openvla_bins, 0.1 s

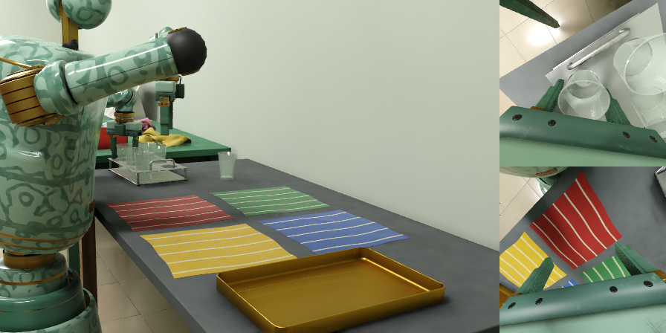R -215 -101 1391, -3 98 20, -6 -20 98, 110. L -433 -36 1857, -4 98 19, 98 7 -19, 66. Base. Camera 400, 3 -98 -20

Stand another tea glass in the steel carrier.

128 128 128 128 128 128 255 128 128 128 128 128 128 203 128 128 128
